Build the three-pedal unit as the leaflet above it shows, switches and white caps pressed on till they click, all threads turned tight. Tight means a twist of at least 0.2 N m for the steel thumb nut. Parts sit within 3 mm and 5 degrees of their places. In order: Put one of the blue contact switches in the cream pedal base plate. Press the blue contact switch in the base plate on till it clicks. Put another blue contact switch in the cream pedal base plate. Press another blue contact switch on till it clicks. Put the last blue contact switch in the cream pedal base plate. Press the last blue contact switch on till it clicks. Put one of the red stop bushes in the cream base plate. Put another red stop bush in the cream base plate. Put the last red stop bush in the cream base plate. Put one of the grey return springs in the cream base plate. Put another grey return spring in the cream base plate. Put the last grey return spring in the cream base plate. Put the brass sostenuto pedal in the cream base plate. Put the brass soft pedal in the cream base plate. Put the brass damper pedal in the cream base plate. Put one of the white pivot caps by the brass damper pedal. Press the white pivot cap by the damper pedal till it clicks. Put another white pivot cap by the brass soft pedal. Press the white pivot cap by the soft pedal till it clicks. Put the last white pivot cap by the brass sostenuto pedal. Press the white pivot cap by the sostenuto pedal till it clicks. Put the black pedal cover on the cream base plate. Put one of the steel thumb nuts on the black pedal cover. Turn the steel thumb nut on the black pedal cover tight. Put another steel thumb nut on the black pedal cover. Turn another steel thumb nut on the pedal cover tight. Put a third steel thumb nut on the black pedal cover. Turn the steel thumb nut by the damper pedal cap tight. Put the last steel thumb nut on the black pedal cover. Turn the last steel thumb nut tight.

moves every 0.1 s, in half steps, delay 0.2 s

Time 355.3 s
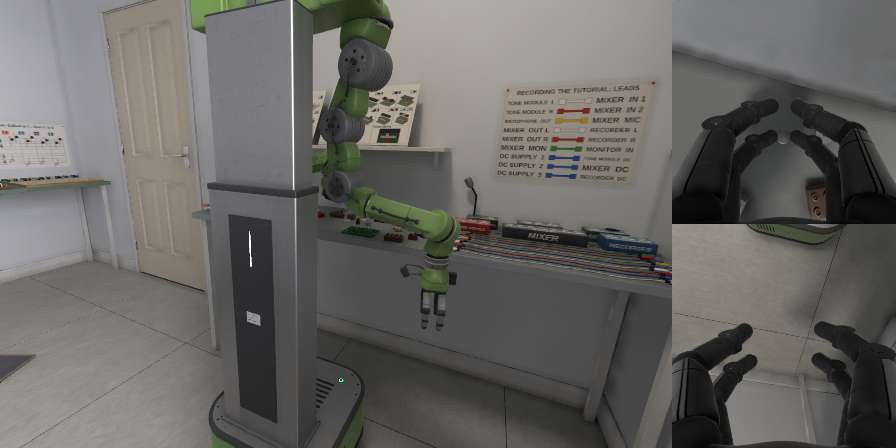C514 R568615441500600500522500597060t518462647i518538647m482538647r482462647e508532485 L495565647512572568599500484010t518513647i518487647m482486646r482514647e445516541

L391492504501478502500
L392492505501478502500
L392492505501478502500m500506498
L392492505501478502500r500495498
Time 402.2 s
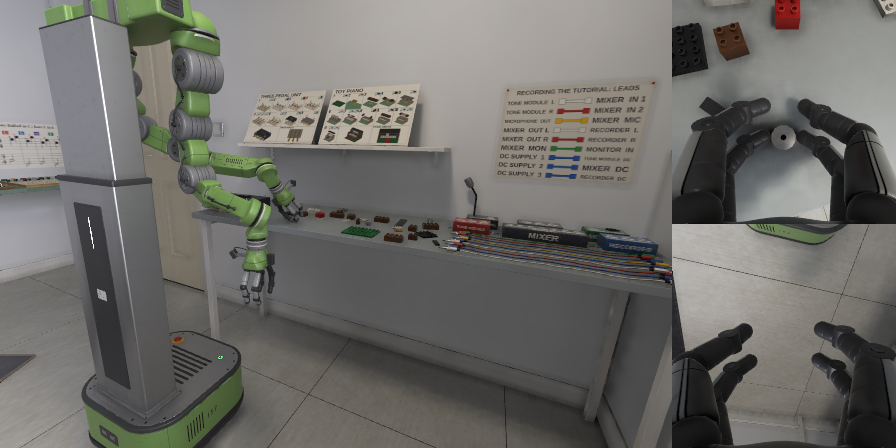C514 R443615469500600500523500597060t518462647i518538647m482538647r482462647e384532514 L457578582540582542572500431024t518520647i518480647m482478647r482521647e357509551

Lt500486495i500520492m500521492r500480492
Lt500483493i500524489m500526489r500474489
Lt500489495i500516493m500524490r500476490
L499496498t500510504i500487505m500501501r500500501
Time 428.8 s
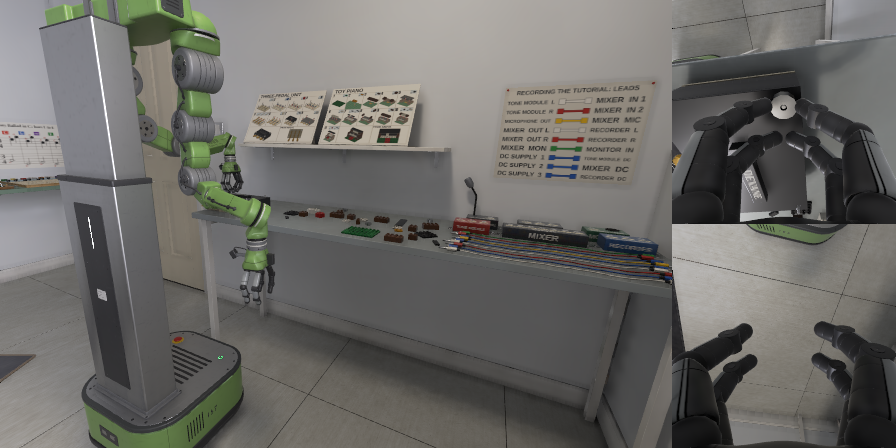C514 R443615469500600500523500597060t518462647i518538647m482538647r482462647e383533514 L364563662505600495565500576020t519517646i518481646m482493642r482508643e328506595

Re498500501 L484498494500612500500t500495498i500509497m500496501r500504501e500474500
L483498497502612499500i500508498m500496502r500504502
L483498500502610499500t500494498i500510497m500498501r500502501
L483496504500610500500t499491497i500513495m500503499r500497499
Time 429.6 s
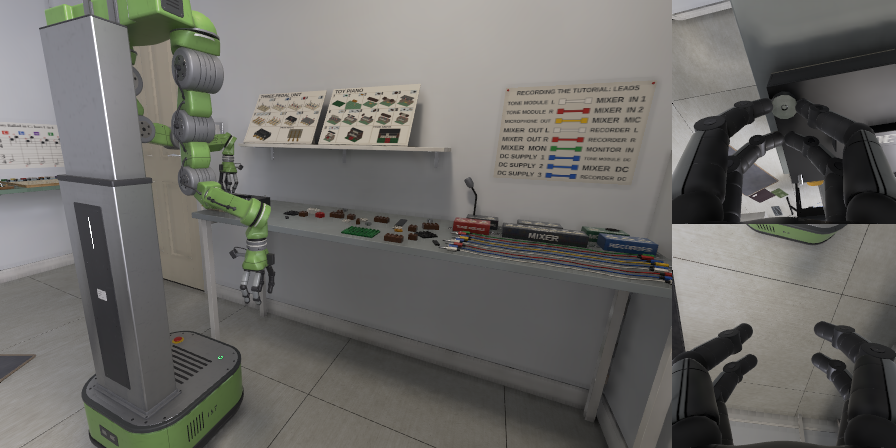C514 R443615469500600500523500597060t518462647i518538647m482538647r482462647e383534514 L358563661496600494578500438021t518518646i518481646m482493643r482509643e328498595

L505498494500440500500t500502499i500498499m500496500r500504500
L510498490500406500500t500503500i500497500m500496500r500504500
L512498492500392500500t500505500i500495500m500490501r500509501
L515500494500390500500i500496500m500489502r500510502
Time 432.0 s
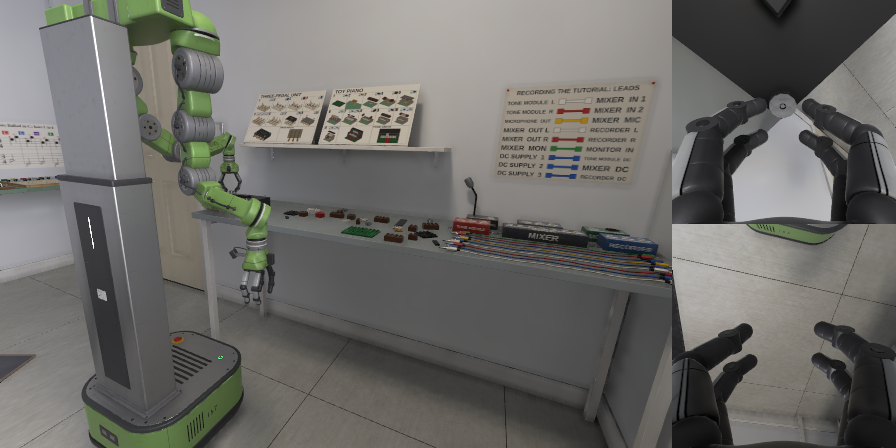C514 R443615469500600500523500597060t518462647i518538647m482538647r482462647e383534514 L359563669498600507406500465034t519525646i518475646m482475646r482525647e328512596

L490498485500390500500
L493498483500390500500
L496498483500394500500t500496500i500504500m500504500r500496500
L500500486499406498500t500495500r500495500
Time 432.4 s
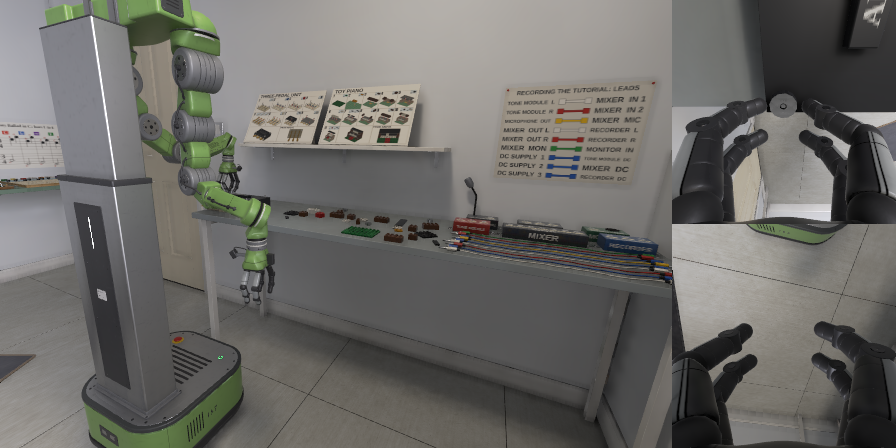C514 R443615470500600500523500597060t518462647i518538647m482538647r482462647e383534514 L356563666494600503463500407034t519525646i518475646m482475646r482525647e328513595

L499498488500430500500i500505500m500504500r500495500
L500498493500464500500t500495500i500505500m500504500r500495500
Li500504500m500504500
Lt500492497i500512496m500511496r500488496
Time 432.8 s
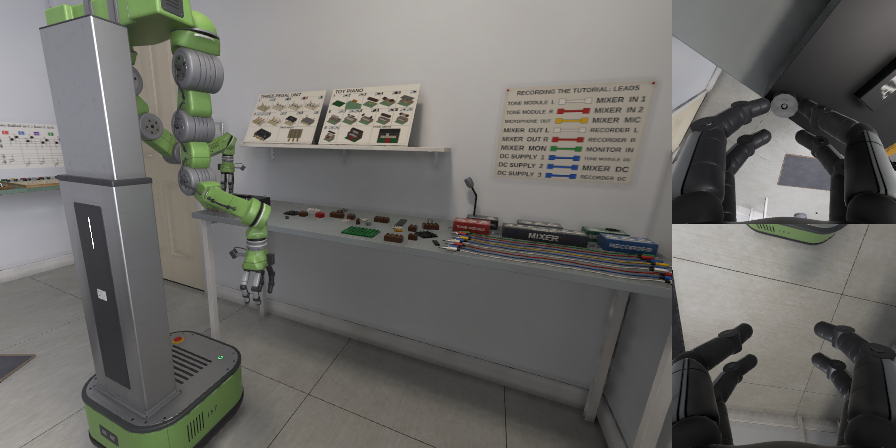C514 R443615470500600500523500597060t518462647i518538647m482538647r482462647e383534514 L356563663493600499522500403025t519520646i518479646m482479646r482520647e328514596

Lt500482492i500527488m500525489r500474488
L498500501500512500500t500478489i500533483m500529485r500470484
L496498505500542500500t500481492i500529486m500517492r500483491
L497498509500572500500i500527489m500512495r500488495
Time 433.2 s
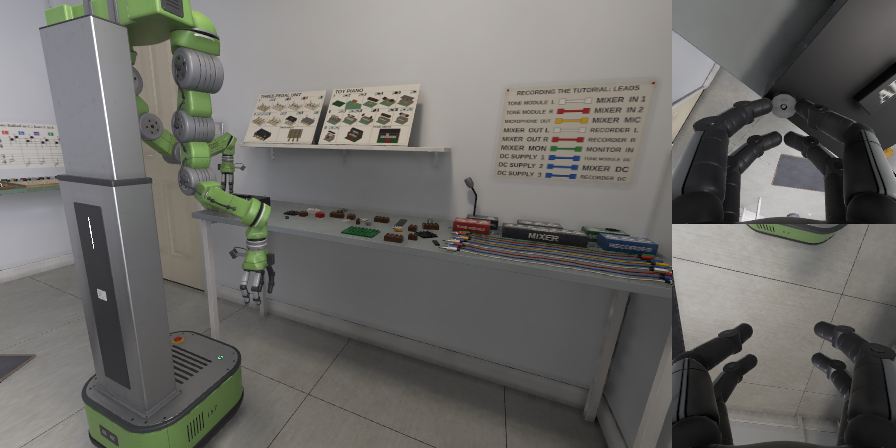C514 R443615469500600500523500597060t518462647i518538647m482538647r482462647e383534514 L356563663494600498523500403020t519517646i518481646m482494641r482505641e328514596

L499498513500592500500t499484494i500523491m500509497r500491496
L502498513500604500500t499486495i500521492m500507498r500493497
L505498514500610500500t500488496i500518493m500504498r500496498
L508500512500610500500t500491497i500514495m500501500r500499500
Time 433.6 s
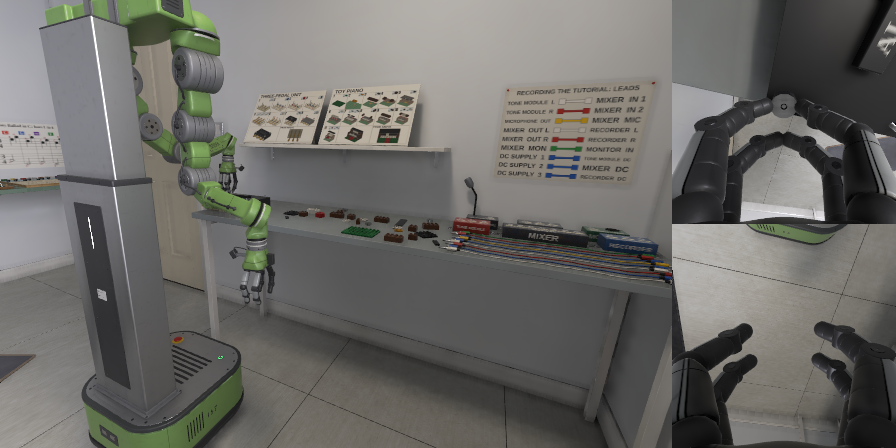C514 R443615469500600500523500597060t518462647i518538647m482538647r482462647e383534514 L356563666493600502468500405019t519517646i518482646m482494642r482505642e328513596

L510500510500610500500t500493498i500511497m500498501r500502501
L512498507500610500500t500495499i500508498m500496502r500504502
L512500504500612500500t500496499i500506498m500495502r500505502
L514500500500610500500t500497499i500506498m500494502r500505502
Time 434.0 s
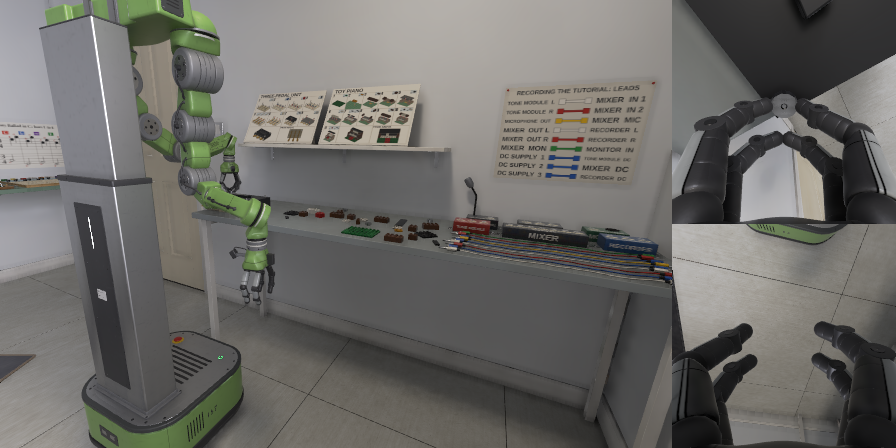C514 R443615469500600500523500597060t518462647i518538647m482538647r482462647e383534514 L359563669497600506409499459021t519518647i518481647m482492643r482507643e328512596

Re500502500 L512500497499610498500t499498499i500505499m500495502r500505502e499488498
L513498494499610498500i500504499m500496501r500504501
L512498492502610499500m500497501
L510498490502610499500i500506498m500499500r500501500
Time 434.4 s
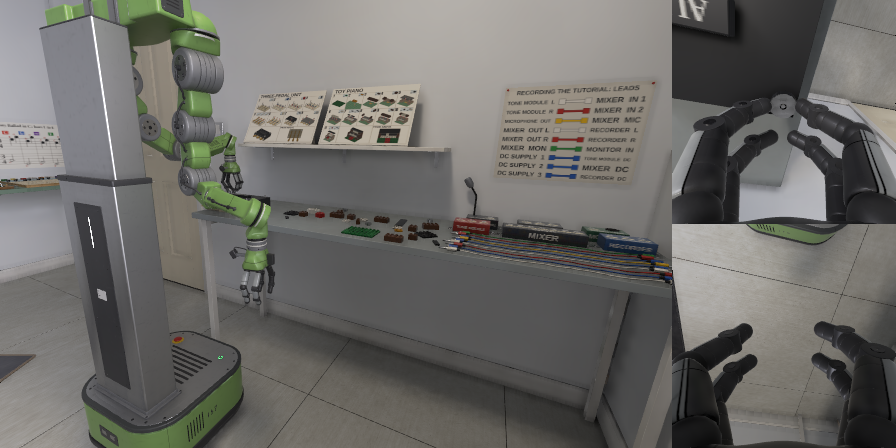C514 R443615470500600500523500597060t518462647i518538647m482538647r482462647e383534514 L362563669502600506408500539022t519518647i518480647m482486646r482512645e328511596

L508498487500612500500t500496499i500509497m500503499r500497499
L506498484500610500500t500494498i500513496m500507498r500494498
L503498483499610498500m500507498r500493498
L499498484499610498500i500511496m500503498r500497498
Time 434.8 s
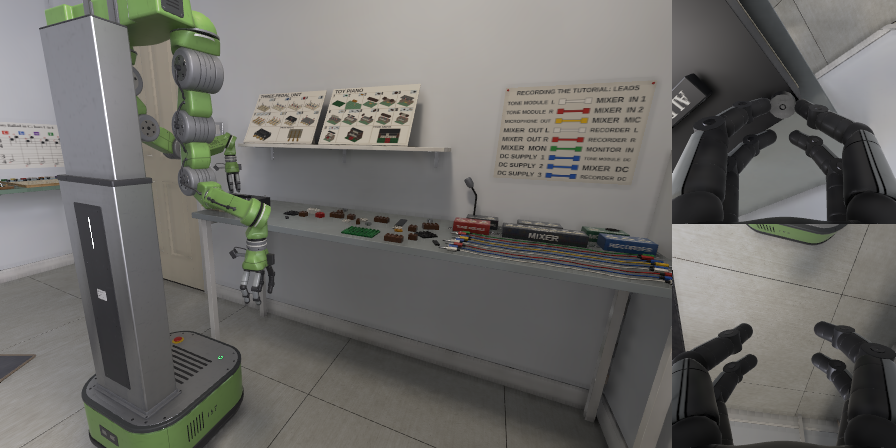C514 R443615469500600500523500597060t518462647i518538647m482538647r482462647e383534514 L365563667506600502466500594021t518517646i518480647m482486645r482513645e328509596

L494498485500612500500t500496499i500508497m500498500r500501500
L492498484500612500500t500497499i500507498m500496501r500504501
L490498485500610500500t500498499i500506498m500495502r500505502
L487498487500610500500
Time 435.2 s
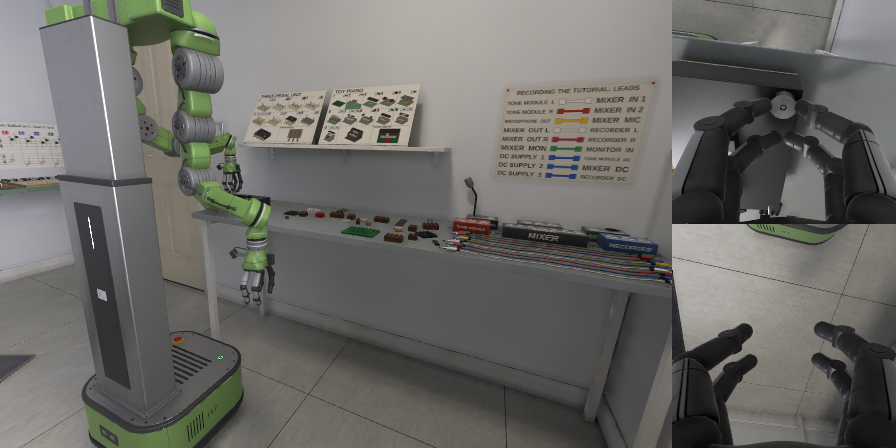C514 R443615469500600500523500597060t518462647i518538647m482538647r482462647e383534514 L365563663506600496545500589021t518517647i518480647m482489644r482509644e328506596

L484498491500610500500t500496499i499508497m500500501r500500501
L484498494499610498500t500493498i499511496m500504498r500496498
L482498495499610498500t500491497i499514495m500508497r500492497
L483498500500606500500t500495498i500508497m500504498r500496498
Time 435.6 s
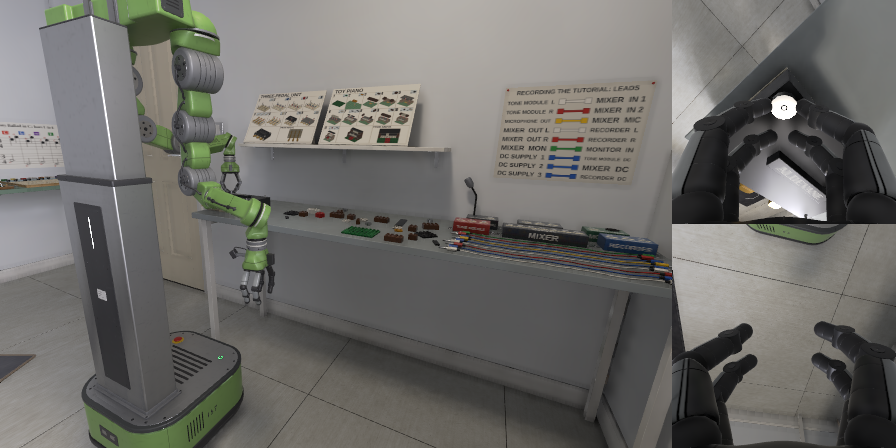C514 R443615469500600500523500597060t518462647i518538647m482538647r482462647e383534514 L362563661502600493596500528021t518518647i518481647m482486645r482512645e328503595

L486498500500594500500t500499500i500501500m500497502r500503502
L490498500500560500500t500501500i500498500m500494502r500506502
L499498498500498500500t500502500i500498500m500493502r500507502
L508498497500442500500t500502500i500498500m500495501r500505501
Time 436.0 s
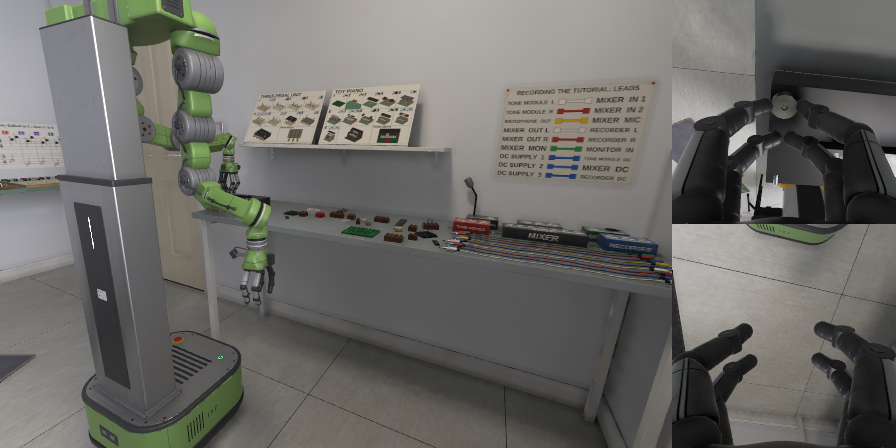C514 R443615470500600500523500597060t518462647i518538647m482538647r482462647e383534514 L359563661497600493591500458022t518519647i518481647m482489644r482509644e328500595

L512498497500410500500t500503500i500497500m500496501r500504501
L513500498501398502500t500505500i500495500m500492501r500509501
L514500503501396502500t500504500i500496500m500492501r500509501
L513498505502394499500i500498500r500508501
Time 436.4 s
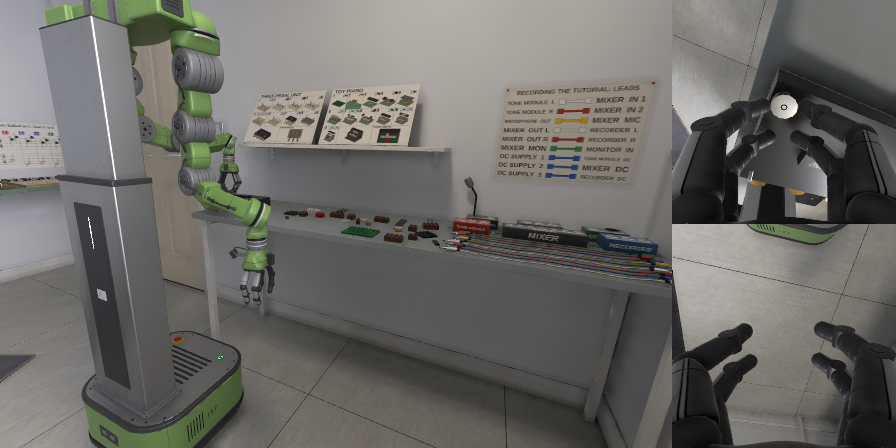C514 R443615470500600500523500597060t518462647i518538647m482538647r482462647e383534514 L361563660500600493600500501028t518522647i518478647m482483646r482515646e328501595

L512498507502394499500
L508500509500394500500m500498500
L508500512500394500500
L505498514500394500500
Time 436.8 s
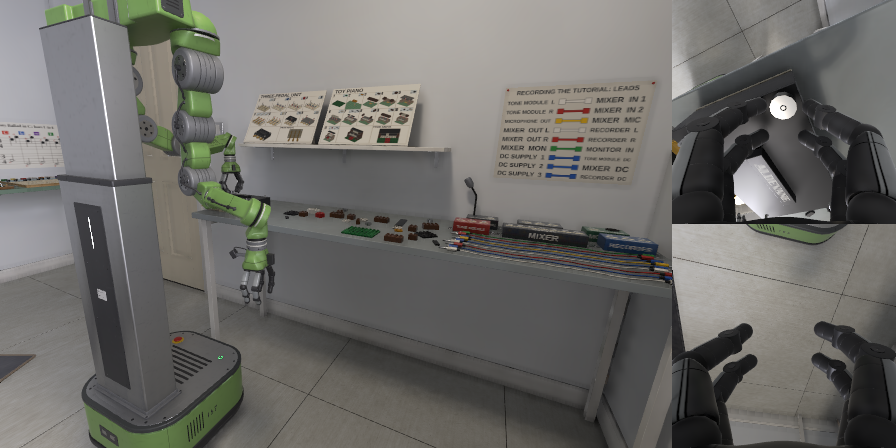C514 R443615469500600500523500597060t518462647i518538647m482538647r482462647e383534514 L364563662505600495570500571034t518525647i518475647m482476647r482524647e328505595

L502498513500396500500
L497500514500394500500
L495498513500394500500
L492498513501394502500
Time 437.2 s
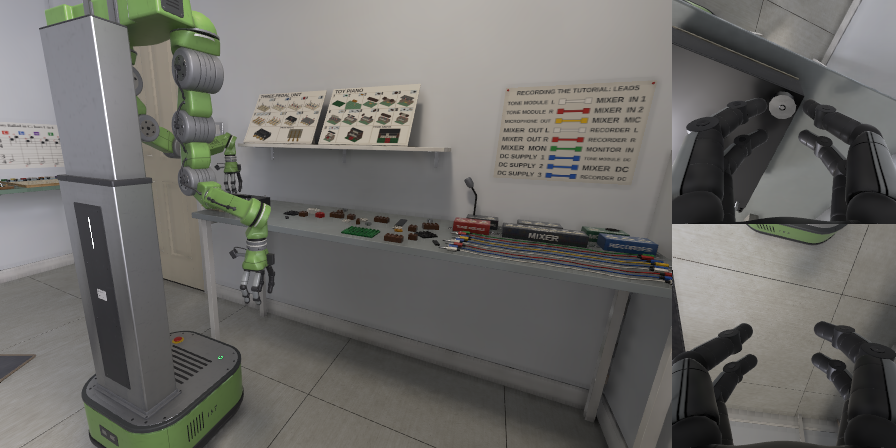C514 R443615470500600500523500597060t518462647i518538647m482538647r482462647e383534514 L365563665507600499500501600034t518525647i518475647m482475647r482524647e328508596

L491502511501394502500
L490502510502400499500t500495500i500505500m500505500r500495500
L489500505502412499500t500489500i500510500m500510500r500489500
L489498502500434500500t500488500i500512500m500512500r500488500
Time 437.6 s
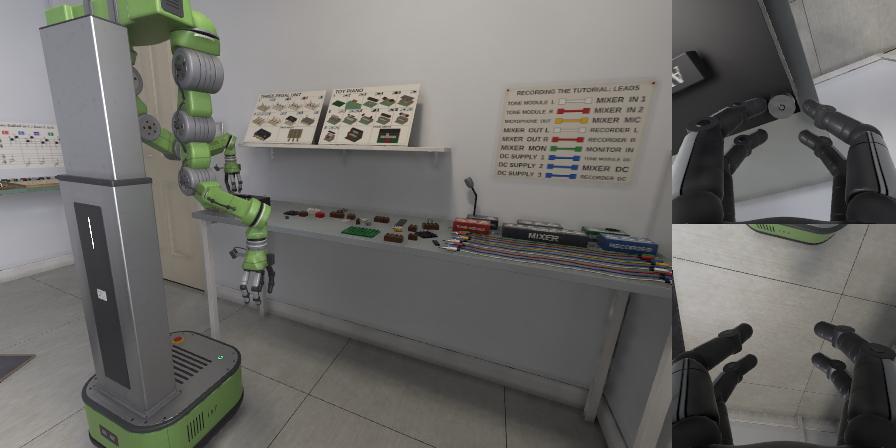C514 R443615469500600500523500597060t518462647i518538647m482538647r482462647e383534514 L364563668504600504429500570034t518525647i518475647m482475647r482524647e328510596

L493498500500466500500t500496498i500508497m500507497r500493497
Lt500488493i500522489m500518491r500482490
Lt500478487i500536479m500529482r500471481
Lt500475486i500539477m500529482r500471482
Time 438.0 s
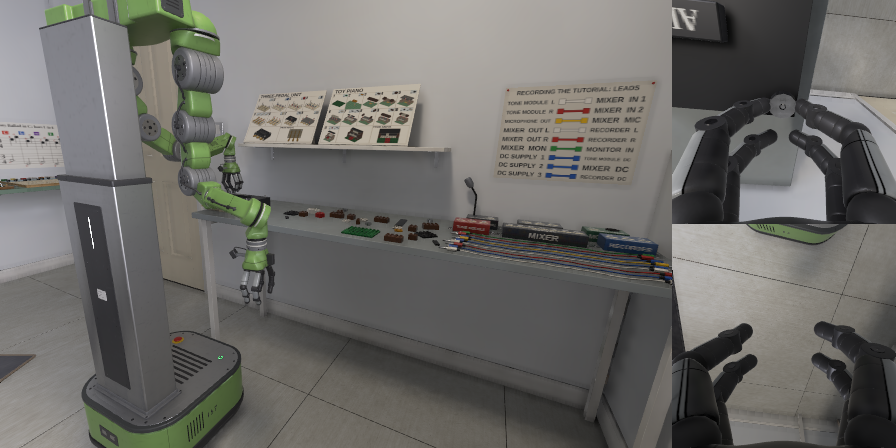C514 R443615469500600500523500597060t518462647i518538647m482538647r482462647e383534514 L362563669503600506407500538021t518517647i518480647m482487645r482513645e328511596

L499496498500510500500t500472485i500541476m500526484r500474484
L505496497501536502500
L508494494501562502500t500473486
L510494490500582500500
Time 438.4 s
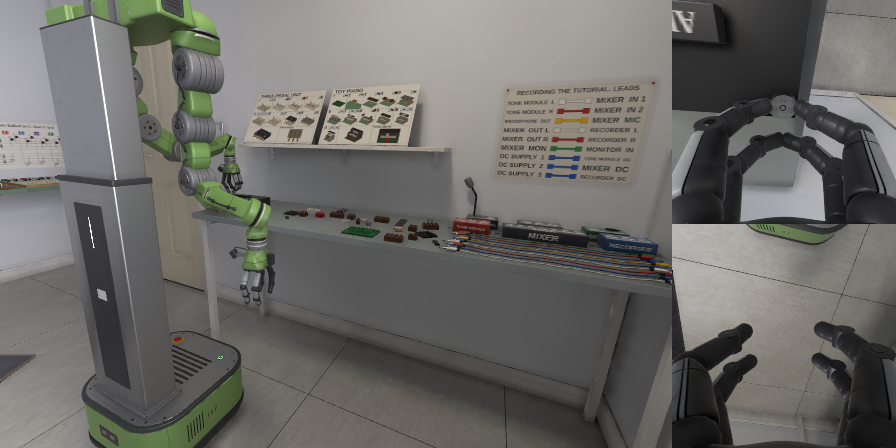C514 R443615470500600500523500597060t518462647i518538647m482538647r482462647e383534514 L362564669503600506410500543018t518516645i518481646m482494641r482504640e328511596

Re498500501 L509494489500592500500e500484500
L508494487500594500500
L505494487500594500500
L504494485500594500500
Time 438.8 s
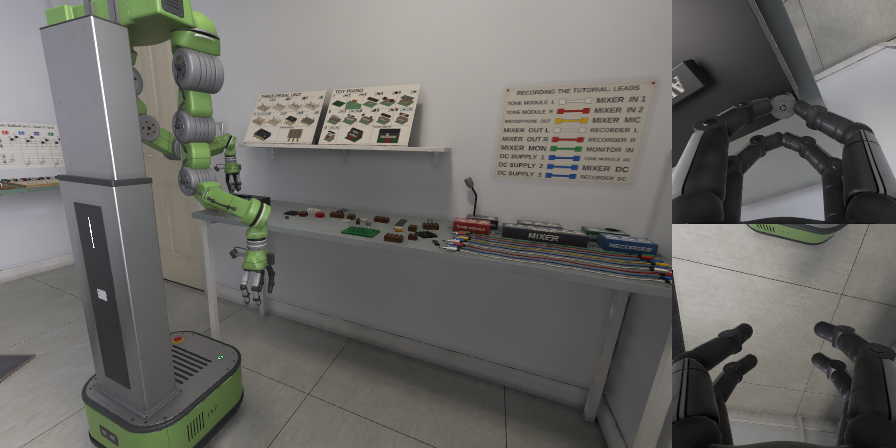C514 R443615470500600500523500597060t518462647i518538647m482538647r482462647e383534514 L365564667506600504451500587018t518516645i518482646m482494641r482504641e328510595

L502494484500590500500
L498494487500580500500
L498494489500562500500
L498494494500532500500
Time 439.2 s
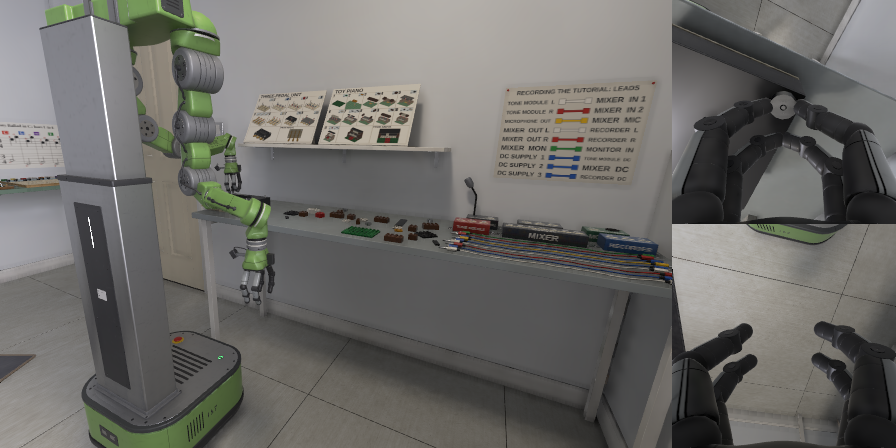C514 R443615470500600500523500597060t518462647i518538647m482538647r482462647e383534514 L365564664507600499516500599018t518516645i518482646m482494641r482504641e328508595

hold
hold
hold
hold
L499494498501502502500
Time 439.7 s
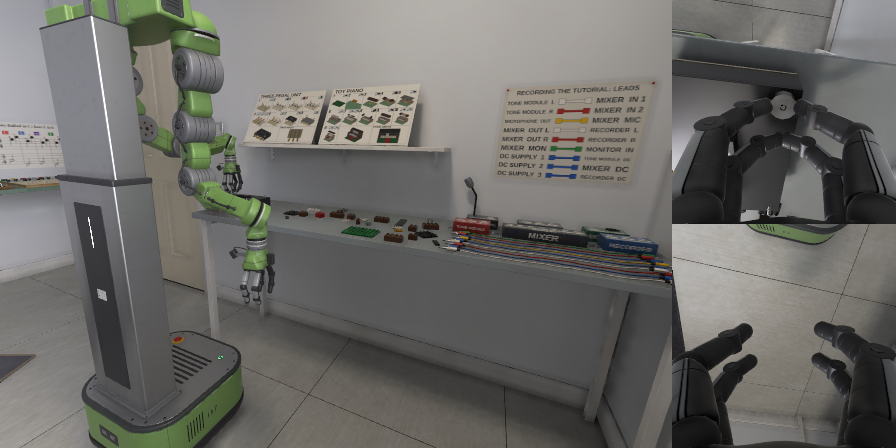C514 R443615470500600500523500597060t518462647i518538647m482538647r482462647e383534514 L365564663507600497535500594018t518516645i518482646m482494641r482504641e328507595

L499490498
hold
hold
L498490497500514500500
L496490493500530500500
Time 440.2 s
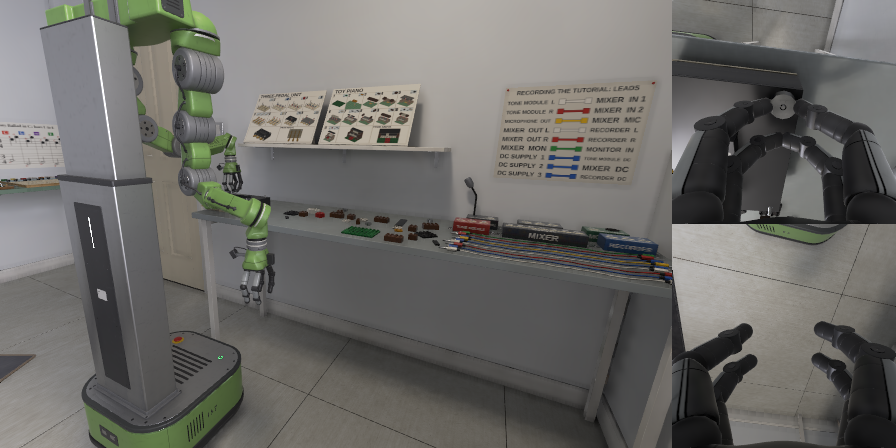C514 R443615470500600500523500597060t518462647i518538647m482538647r482462647e383534514 L365563663506600497536500593018t518516645i518482646m482494641r482504641e328507595

L493492493501540502500
L493492493501546502500
L493492493501550502500
L493492493501548502500
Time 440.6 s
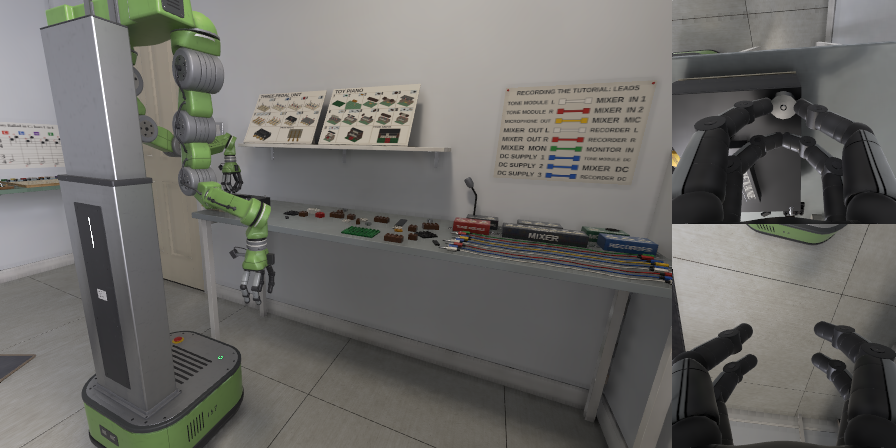C514 R443615470500600500523500597060t518462647i518538647m482538647r482462647e383534514 L365563662506600496556500583018t519516646i518482646m482494641r482504641e328506595

L493492493501544502500
L494492495500536500500
L495492496500522500500
hold
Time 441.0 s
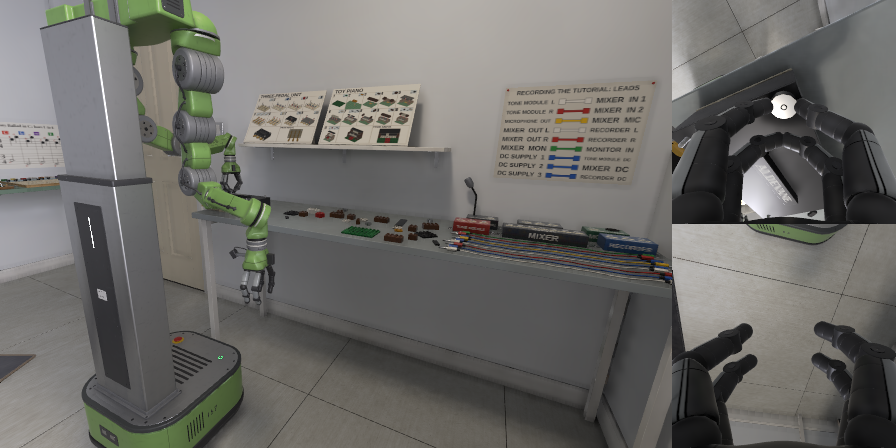C514 R443615470500600500523500597060t518462647i518538647m482538647r482462647e383534514 L364563661504600494580500560019t519517646i518482646m482494641r482504641e328505595

hold
L496492498503512501500
L493492497503524501500
L493492497501530502500
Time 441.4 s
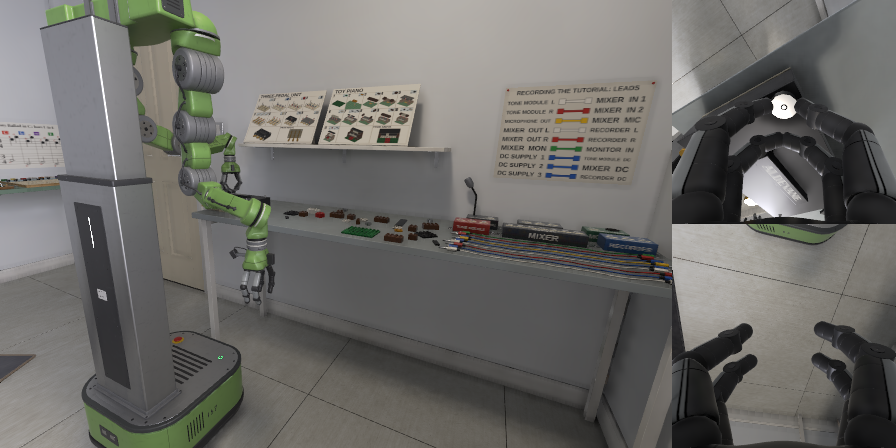C514 R443615470500600500523500597060t518462647i518538647m482538647r482462647e383534514 L363563661504600493584500555019t519517646i518482646m482494641r482504641e328504595

L493492497501530502500
L494492499502520499500
Li501541475
Li501541475
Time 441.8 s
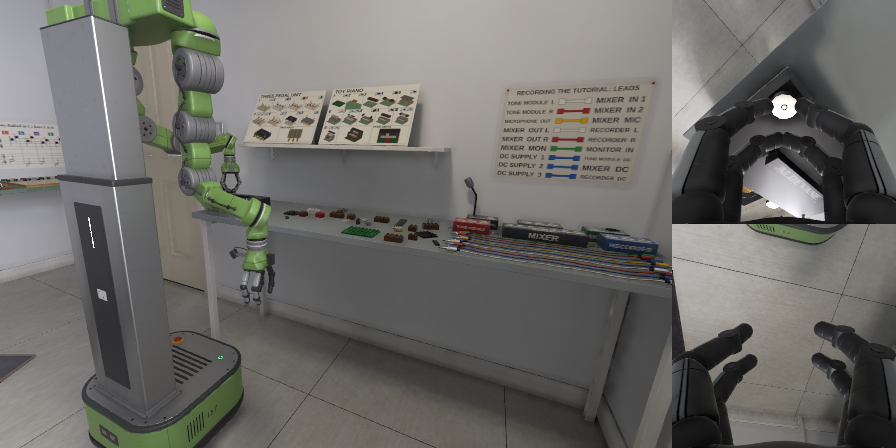C514 R444615470500600500523500597060t518462647i518538647m482538647r482462647e383534514 L362563661502600493593501538019t520517646i518482646m482494641r482504641e328503595

Lt499471485i501540476
L504504488498500501500
Lt500481490i500532481m500523487r500478487
Lt500494497i500517492m500507497r500494497
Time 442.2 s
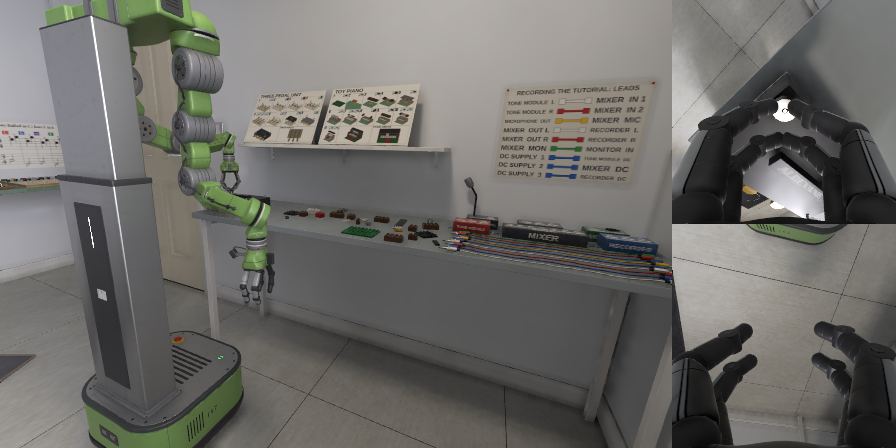C514 R443615470500600500523500597060t518462647i518538647m482538647r482462647e383534514 L362562662503600495593499536008t519510644i518486645m482494641r482504641e328503595

Lt500509502i500497500m500488504r500513504
Lt499515503i500489501m500481505r500520505
Lt499517503i500487501
Li500487502r500512503
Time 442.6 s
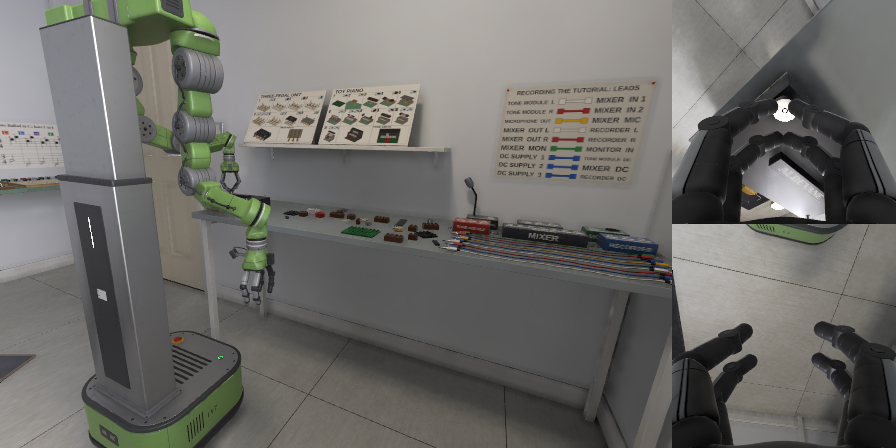C514 R443615470500600500523500597060t518462647i518538647m482538647r482462647e383534514 L362562662502600495593500536011t519512644i518485645m482490643r482509643e328503595

Lt500503500i500494501r500505501
Lt500499500i500499500
L498500501500484500500i500502500
L500500507500456500500
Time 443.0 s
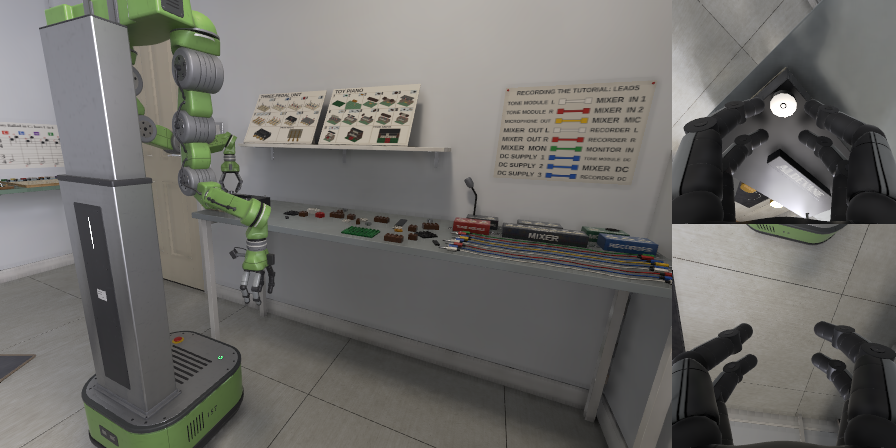C514 R444615469500600500523500597060t518462647i518538647m482538647r482462647e383534514 L363562661502600494593500536038t518527646i518473647m482476647r482524647e328503595

L502498511500428500500t500499500
L506498513502410499500
L505500511502402499500
L505498511500398500500
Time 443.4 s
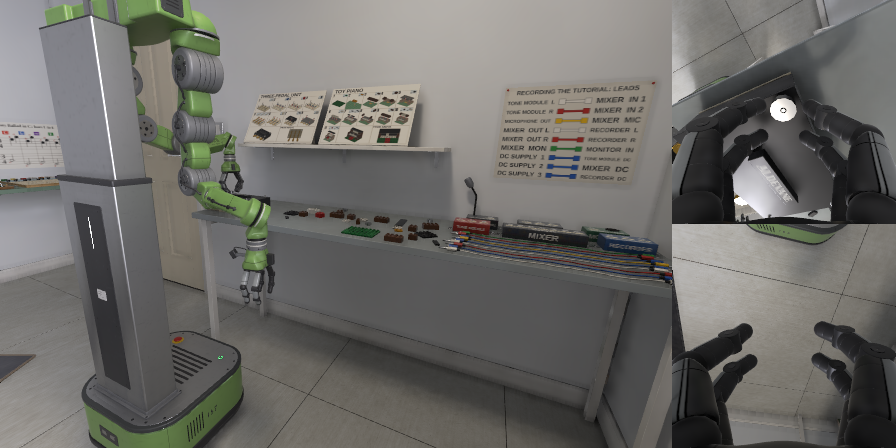C514 R443615469500600500523500597060t518462647i518538647m482538647r482462647e383534514 L363562662504600495578500562035t518525646i518474647m482475647r482525647e328504596

L502498513500398500500
L500498514502398499500
L497498514502396499500
L495498513500396500500
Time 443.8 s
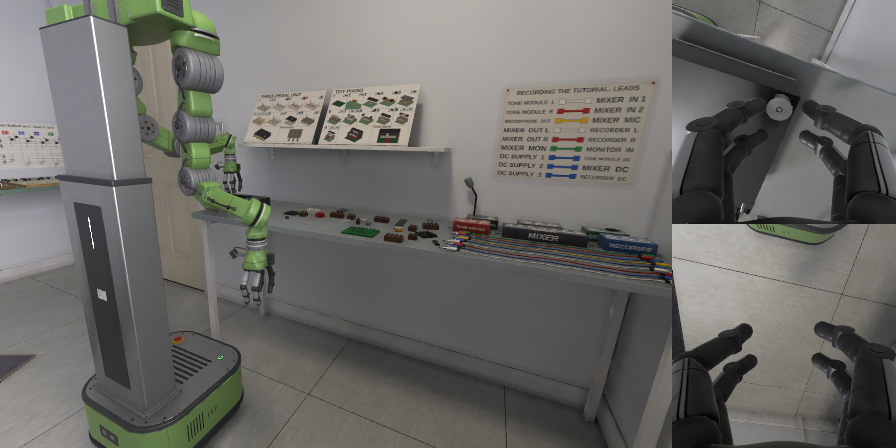C514 R443615469500600500523500597060t518462647i518538647m482538647r482462647e383534514 L364563666506600500506500600034t518525646i518475647m482475647r482525647e328507596

L491500511500398500500
L488500511502398499500
L487498509502404499500i500502499
L487498506500416500500
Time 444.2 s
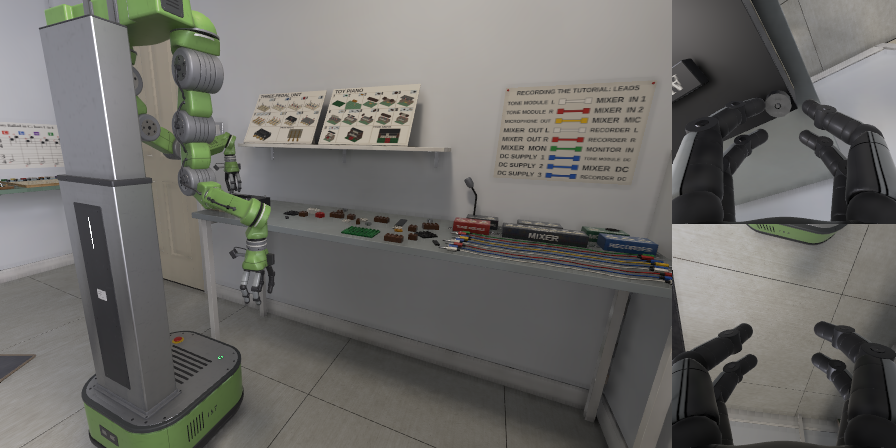C514 R443615469500600500523500597060t518462647i518538647m482538647r482462647e383534514 L363562669505600505435500576035t518525646i518474647m482475647r482525647e328509596

L489498502500442500500i500503499
L494498499500472500500i500503500
hold
hold
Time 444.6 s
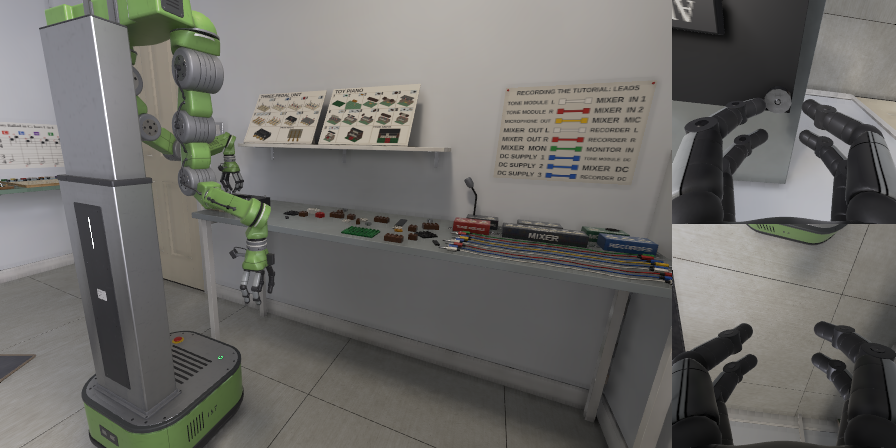C514 R443615469500600500523500597060t518462647i518538647m482538647r482462647e383534514 L361562670502600507406500533035t518525646i518474646m482475647r482525647e328511596

L499500498
L502502496
L506504491500500500500
L505504489
Li500499500
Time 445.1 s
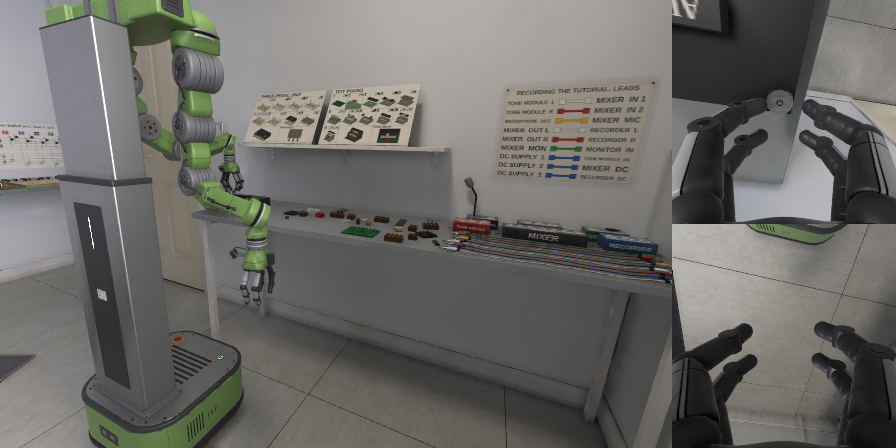C514 R443615469500600500523500597060t518462647i518538647m482538647r482462647e383534514 L362563670502600507405500532033t518525646i518476647m482475647r482525647e328511596

L501500497t500495500i500506500m500506500r500494500
Lt500489500i500511500m500511500r500489500
Lt500488500i500511500m500512500r500488500
Lt500497499i500506498m500505498r500495498
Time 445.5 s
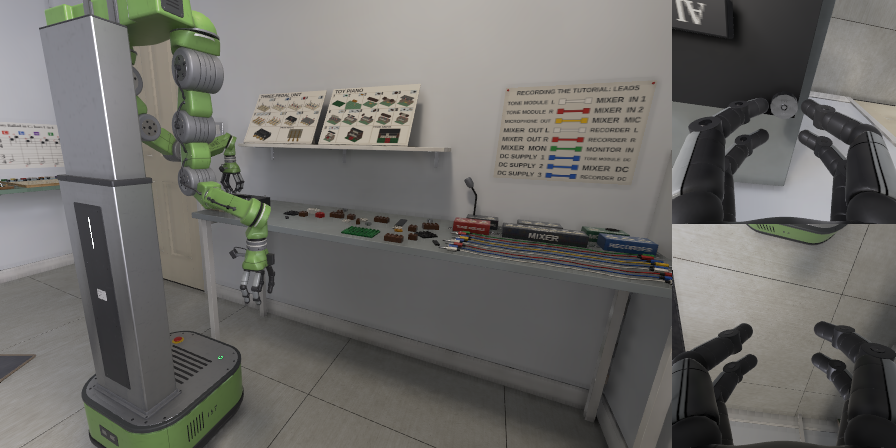C514 R443615469500600500523500597060t518462647i518538647m482538647r482462647e383534514 L362563669502600507405500532028t518522646i518478647m482478647r482522647e328511595

L501500497500508500500t500487493i500521489m500517491r500483491
L503500498500522500500t500477487i500536479m500529482r500471482
L503498498500536500500t500472485i500540475m500531480r500469480
L504496495500544500500i500539477m500524485r500476485
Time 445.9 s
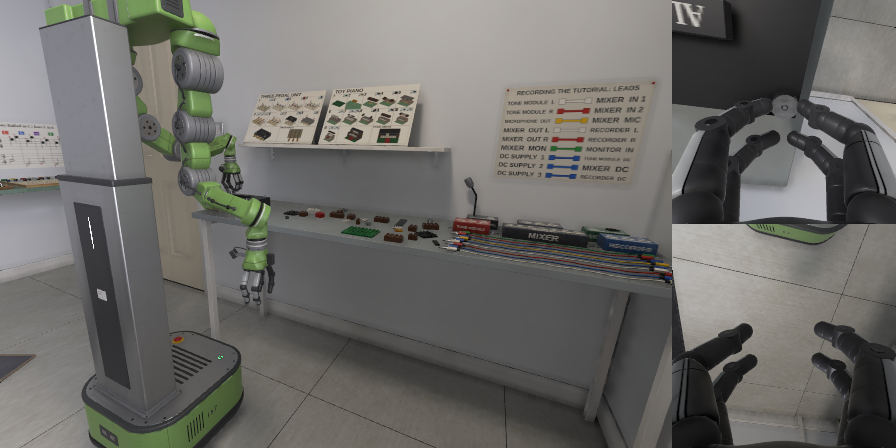C514 R443615469500600500523500597060t518462647i518538647m482538647r482462647e383534514 L363563669502600507407500536021t518519646i518482646m482493642r482507642e328511596

L504496495500548500500t500470484i500541475m500526484r500475484
L503498491500550500500t500471485
L500496490500548500500t500472486
L502496492500542500500
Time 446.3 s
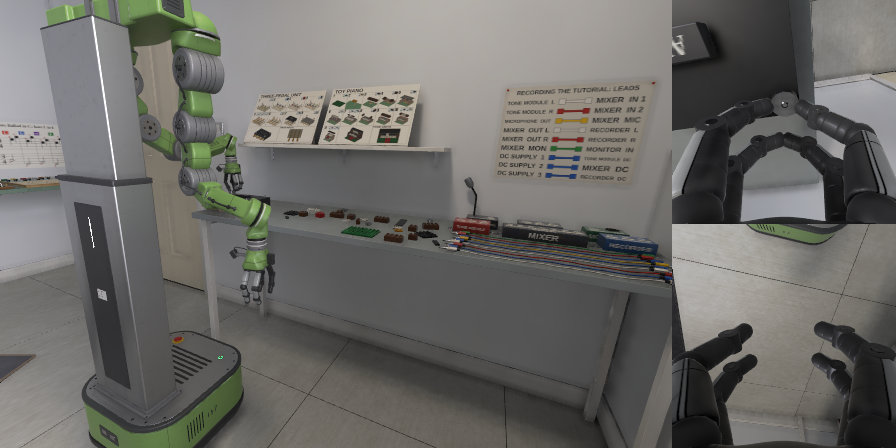C514 R444615470500600500523500597060t518462647i518538647m482538647r482462647e383534514 L364563669504600505423500564018t518517645i518482646m482495641r482505641e329511596

L501498494500528500500
L501498497500514500500
hold
hold
